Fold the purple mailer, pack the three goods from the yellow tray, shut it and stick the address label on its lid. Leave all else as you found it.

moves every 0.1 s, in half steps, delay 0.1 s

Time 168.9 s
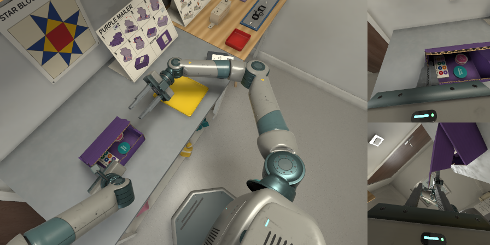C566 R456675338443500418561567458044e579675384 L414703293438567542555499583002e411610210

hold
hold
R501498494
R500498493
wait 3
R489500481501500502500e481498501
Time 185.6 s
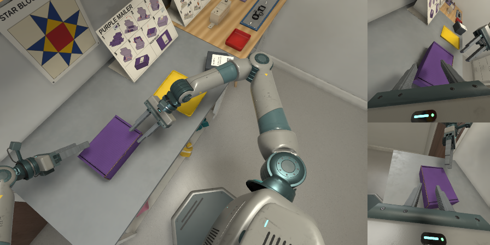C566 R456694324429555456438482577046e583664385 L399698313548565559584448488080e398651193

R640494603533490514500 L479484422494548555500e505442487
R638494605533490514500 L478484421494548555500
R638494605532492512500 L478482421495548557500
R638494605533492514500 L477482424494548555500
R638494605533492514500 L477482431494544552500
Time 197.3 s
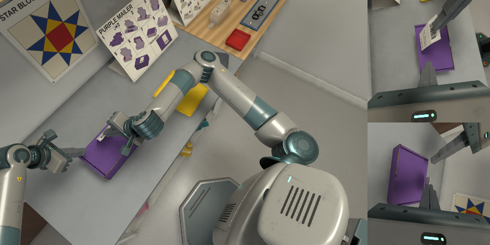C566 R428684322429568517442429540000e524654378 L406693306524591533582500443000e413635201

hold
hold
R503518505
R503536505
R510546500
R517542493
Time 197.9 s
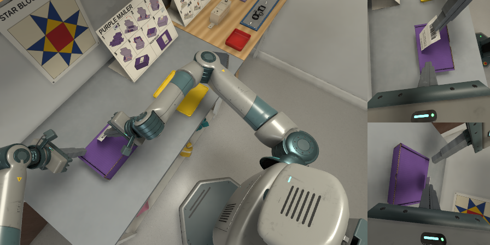C566 R428687322429568517442429540000e525656379 L406693305524591533582500443000e413635201

R524538486
R528538484 L505500504
R528540484 L518510527
R526540485 L533522555e500504550
R523542487 L547532580e502504574
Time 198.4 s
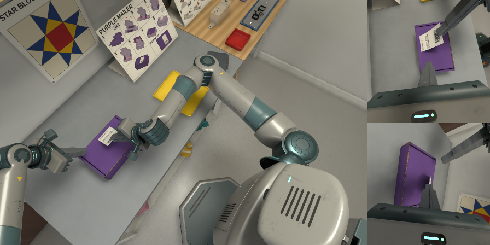C566 R432695320428568517442429540000e525662379 L406693306524591533582500443000e413636202

R518540490 L553538592
R514538493 L556542593
R510532493 L554542591
R508522494 L546542575
L536544557
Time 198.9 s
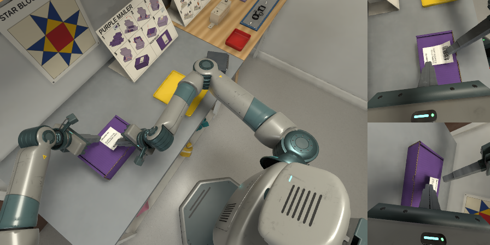C566 R435704318429568517442429540000e526667379 L415701323524591533582499443000e414637217

L525542536
L516538520
L509526510
L505514504
hold
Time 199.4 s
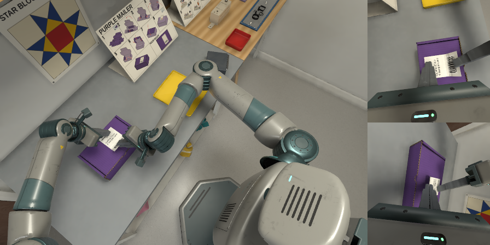C566 R436705318429568517442429540000e526669379 L420709331524591533582500443000e415641224

hold
R503498501497498499514
hold
hold
R501498502500500500500
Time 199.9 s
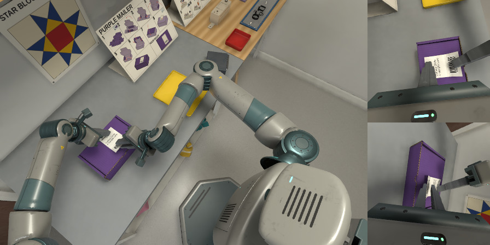C566 R436705318428568516442429540014e526669379 L420709331523591533582500443000e415641224

R504498499
R515498490
R529496478
R540486470
R543478471
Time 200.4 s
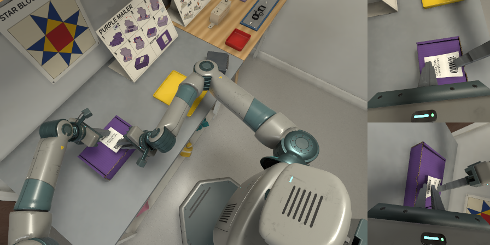C566 R437705316428568516442429540014e526669379 L420709331523591533582500443000e415641224

R533478478
hold
hold
hold
hold
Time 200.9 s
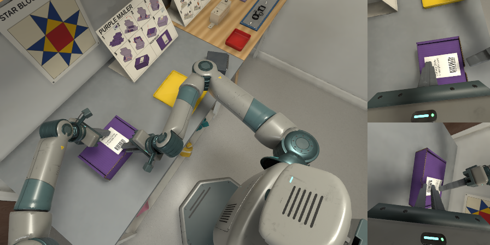C566 R443702312428568516442429540014e525667378 L420709331523591533582500443000e415641224

R477494508
R452492518e496490498
R433494529e496490498
R427500535e495492496
R430508540
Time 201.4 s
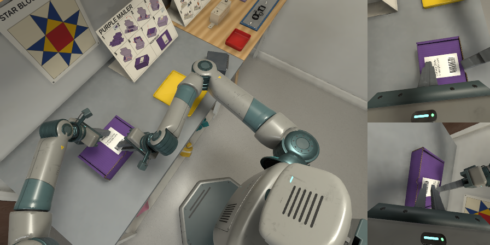C566 R437701314429568516442429541014e524666378 L420709331523591533582500443000e415641224

R439516539
R458528531
R480536516
R504530499
R521518488
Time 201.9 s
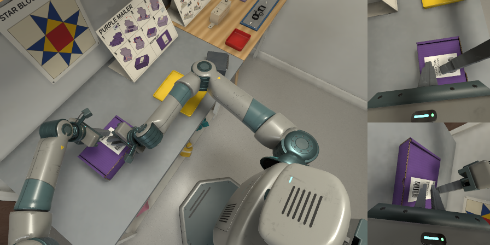C566 R426705321429568516442430540014e524668378 L420709331523591533582500443000e415641224

R533508480
R538506474
R540506473
R540508473
R536510475 L503506501
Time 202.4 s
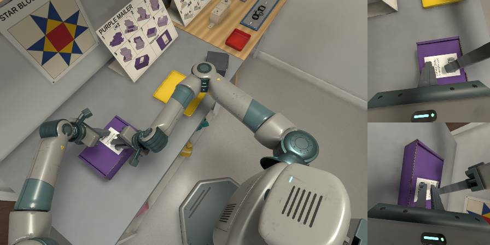C566 R430707318428567517443428540013e524670378 L420709331523591533582500443000e415641224

R533512478 L502504499
R525512483 L512504492
R518512488 L522504485
L530504477
L537506473500500500500e496494476
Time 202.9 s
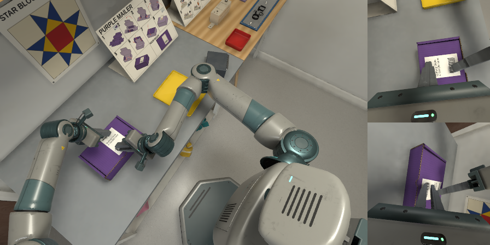C566 R435707315427567517443428540013e524671377 L421709331523591534582500443000e414641223

L540506470e496494476
L541504472e497494478
R502500499 L531498479e498496487
R503488498 L520486487e500494493
R508470494 L499466488e501488494
